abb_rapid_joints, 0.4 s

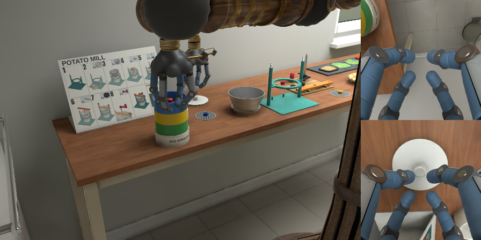R joints 21 74 -90 75 74 -85 -62, 770 -44 91, 0 0 -100, -45 89 0, 34, tips 0 -27 178, 27 0 178, 0 27 179, -27 0 179. L joints 96 95 -97 141 88 -82 68, 396 432 234, 0 0 -100, -92 -39 0, 35, tips 0 27 179, 27 0 179, -1 -27 179, -27 0 179. Torso joints 441. Base. Camera -348 1081 642, 67 -61 -42, -69 -73 -4
T_ROB_R: MoveAbsJ [21.4,73.9,-90.4,75.3,74.4,-85.3,-62.0], vmax, fine, tool0;
T_ROB_R: g_MoveTo 34.2;
T_ROB_R: Set_thumb [0.0,-27.1,178.4];
T_ROB_R: Set_index [27.0,-0.4,178.4];
T_ROB_R: Set_middle [-0.3,26.7,178.5];
T_ROB_R: Set_ring [-27.5,-0.3,179.0];
T_ROB_L: MoveAbsJ [96.3,94.9,-96.6,141.4,87.6,-82.1,68.0], vmax, fine, tool0;
T_ROB_L: g_MoveTo 35.1;
T_ROB_L: Set_thumb [0.0,27.3,178.7];
T_ROB_L: Set_index [26.8,0.2,179.1];
T_ROB_L: Set_middle [-0.5,-27.4,178.9];
T_ROB_L: Set_ring [-27.2,-0.4,178.8];
Set_torso [441.4];
Set_base [0.0,0.0,0.0];

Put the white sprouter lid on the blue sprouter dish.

T_ROB_R: MoveAbsJ [20.7,71.7,-91.1,73.0,72.7,-83.4,-63.2], vmax, fine, tool0;
T_ROB_R: g_MoveTo 34.4;
T_ROB_R: Set_thumb [0.0,-26.6,178.4];
T_ROB_R: Set_index [27.1,-0.4,178.4];
T_ROB_R: Set_middle [-0.3,26.8,178.5];
T_ROB_R: Set_ring [-27.6,-0.3,179.0];
T_ROB_L: g_MoveTo 35.3;
T_ROB_L: Set_thumb [0.0,27.6,178.0];
T_ROB_L: Set_index [26.8,0.2,178.6];
T_ROB_L: Set_middle [-0.5,-27.7,178.5];
T_ROB_L: Set_ring [-27.1,-0.4,178.7];
Set_base [-0.1,0.0,0.0];
